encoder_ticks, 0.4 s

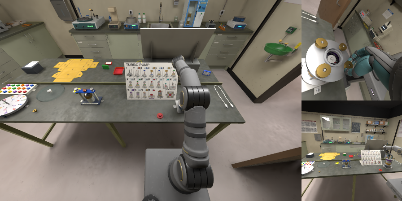R joints -1 41 -3 62 -25 107 136, 490 -88 198, -4 -4 -100, -74 -67 5, 20, tips 13 23 104, 20 57 105, 4 55 105. Torso joints 569. Base. Head 0 50. Camera 18 159 687, 64 0 -77, 0 -100 0
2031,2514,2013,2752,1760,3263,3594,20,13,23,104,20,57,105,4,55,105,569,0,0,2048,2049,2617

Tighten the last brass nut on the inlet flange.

2032,2431,2055,2877,1675,3158,3494,26,13,20,104,20,60,105,4,59,105,569,0,0,2048,2049,2617
